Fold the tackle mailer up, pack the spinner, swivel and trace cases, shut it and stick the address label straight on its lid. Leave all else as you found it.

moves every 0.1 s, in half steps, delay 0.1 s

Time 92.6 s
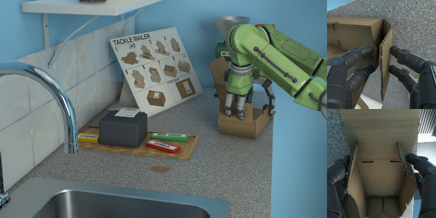C518 R583630642487596474590500456090t519444649i518550651m482562648r482438648e657594626 L562616595506593537455536418024t519520647i518480647m482480647r482521647e617592537

Rt500501500i500497500m500490502r500511502 L532492558t499499500
Rt500510502i500484502m500480503r500521503 L527502554
Rt500514502i500477502m500474503r500527503 L522506540r500498499
Rt500513501m500473502r500529502 Lt500496499r500495498
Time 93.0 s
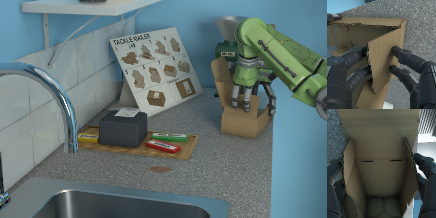C518 R583631642487596474590500456093t519443649i518552650m482562649r482438648e657594626 L568614608505593536455534418029t518525648i518480647m482480647r482524648e616593542

R500500497t500508500i500488500m500471502r500531502 L499500493500500500500t500492498r500493498
Ri500494500m500470502r500532502 Lt500489498r500492498
Rm500469502r500533502 Lt500490497r500493498
Rm500470502r500531502 Lt500493498r500495499
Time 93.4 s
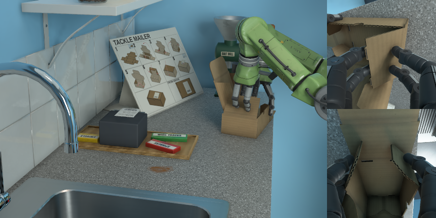C518 R583630643487596474590500456079t519449650i518544651m482562649r482439648e657594626 L568614607505594535455533417026t518522647i518480647m482480647r482521647e616593542

Rm500471502r500529502 Lt500493498
Rt500497500i500506499m500484502r500517502 L504502501503500497500
R503500494t500493500i500513499m500490502r500511502 L507504507506500497500
R502500493t500490499i500516498m500495501r500507501 L504502501506500497500t500494498
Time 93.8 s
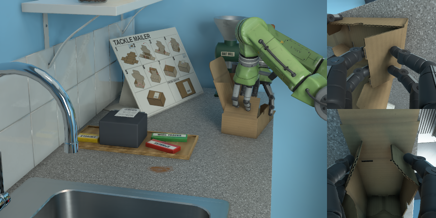C518 R583630643487596474590500456080t519448650i518545651m482562649r482438648e657594626 L568614607505593536455534418025t518520647i518480647m482479647r482519646e616593541

Rr500506501 L491494473
Rt500500499i500497500m500489502r500513502 L474488442t500493498r500497499
R501498496t500510501i500483502m500479503r500522503 L460490419501500499500r500499500
Rt500514501i500477501m500473502r500528502 L456490412t500503501i500496500m500496500r500507501
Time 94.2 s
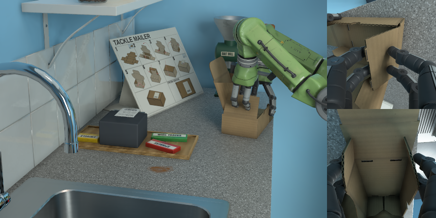C518 R583631642487596474590500456100t519440649i518557650m482563648r482438648e657594626 L565612601506592538455536418019t518515645i518480647m482480647r482516646e616591538

Ri500481501m500473502r500528502 L456480414500502500500t500508501r500508501
Ri500489500m500470502r500530502 L457472422499502501500t500509502
Ri500495500m500469502r500532502 L460476427497502503500
Rt500504501i500498500m500472502r500528502 L464492432499502501500t500503501
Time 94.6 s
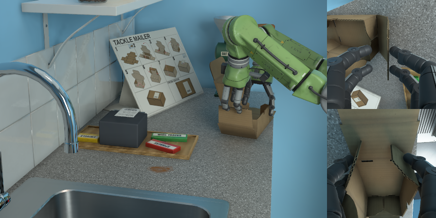C518 R583630642487596474590500456078t519449650i518543651m482562649r482439648e657594626 L557609586507592538454537419029t518521646i518476647m482476647r482523647e615586535

Rt500501500i500501500m500478502r500523502 L473514443501502499500
Rt500497500i500507499m500484502r500517502 L482526462504500499500t500501500
Rt500493499i500512499m500490502r500511502 L493520482
Rt500492499i500514498m500493501r500507501
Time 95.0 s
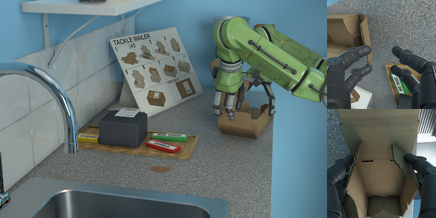C518 R583630642487596474590500456082t519447650i518546651m482562648r482439648e657594626 L550610575508592539454538420032t518524647i518476647m482476647r482524647e614584532

Rt500493499m500494501r500505501 L503500500500500500500
Rt499500500i500498500m500490502r500510502
Rt500508501i500486502m500481503r500519502
R501500499t500513502i500479502m500474503r500526502 L506506500501500499500
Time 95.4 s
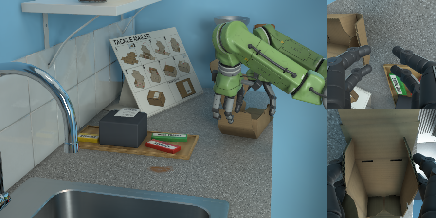C518 R583630642487596474590500456102t519439649i518558649m482563648r482438648e657594626 L550611574507592540454538420033t518524647i518476647m482476647r482524647e614585532

Rt500511501 L515526504507498496500
R501502499i500489501m500473503r500527502 L527538516513496493500
Rt500505500i500495500m500472502r500529502 L532530536517498492500
Rt500503500i500497500m500471502 L532510553517502492500
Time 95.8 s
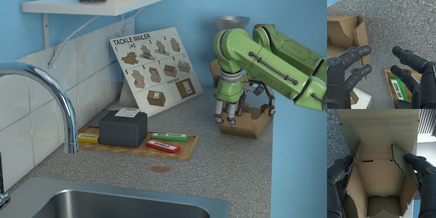C518 R583631642487596474590500456080t518448650i518544651m482562648r482439648e657594626 L553616575509589544456543421033t518524647i518476647m482476647r482524647e616590531

Rm500475502r500525502 L529494558
Rt500500501i500501499m500480502r500521502 L526484553504500499500
Rt500497500i500505499m500484502r500516502 L525484546
Rt500495499i500509499m500488502r500512502 L519488534
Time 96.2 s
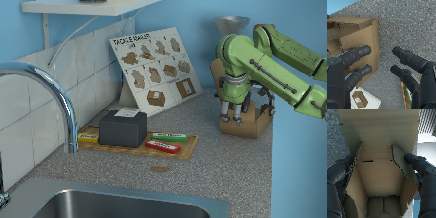C518 R583631642487596474590500456083t518447650i518546651m482562648r482439648e657594626 L559616588513585550457551425033t518524647i518476647m482476647r482524647e617595533

Rt500495499i500509499m500490502r500510502 L510492519
Rm500491502
Rt500500501i500499500m500487502r500514502 L501500499
Rt500507501i500487501m500480503r500520502
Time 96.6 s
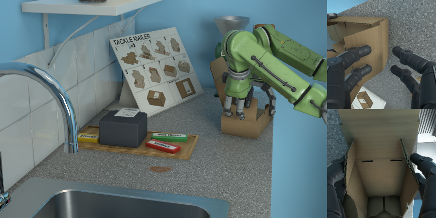C518 R583631642487596474590500456097t518442649i518555650m482563648r482438648e657594626 L561614591513585551457551425033t518524647i518476647m482476647r482524647e617596534

Rt500511501i500482501m500475503r500525502
Rm500474503r500526502 L510500516497500503500
Rt500505501i500491501m500476503r500524502 L522502540493500504500
Rt500501500i500499500m500490502r500511502 L528508551489498505500
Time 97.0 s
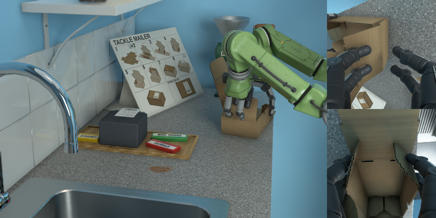C518 R583631642487596474590500456082t518447650i518545651m482562648r482439648e657594626 L561615592512586550457550425033t518525647i518476647m482476647r482524647e617596534

R503500500t500497500i500505500m500501500r500499500 L525518546486498505500i500497500m500499500r500501500
R501498499t500496500i500506500m500501500 L516528531486498508500t500502500i500495500m500498500r500502500
R501498499t500496500i500506500m500502500r500498500 L511534517483498511500i500493501
Rt500497500i500504500m500502500r500498500 L503524506494496528500i500492502
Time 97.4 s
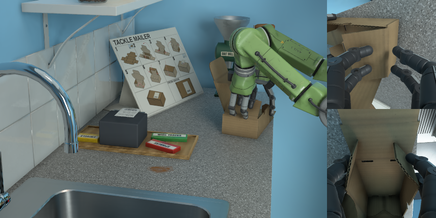C518 R583630642487596474590500456088t518444650i518549651m482564648r482437648e657594626 L566618601508590542456541420031t518525647i518478645m482475647r482525647e617597537

Rt500497500i500505500m500504501r500497501 L496506501512498550500t500498500i500495502m500502500r500499500
Rt500490498i500512498m500507499r500494500 L493496501523496567500t500497499i500501500m500503499r500497499
Ri500517496m500508498r500493499 L493498501527494574500t500493498i500511498m500510497r500490497
Rt500492498i500515496m500507498r500494499 L496508501520488572500t500489496i500519495m500516495r500484495
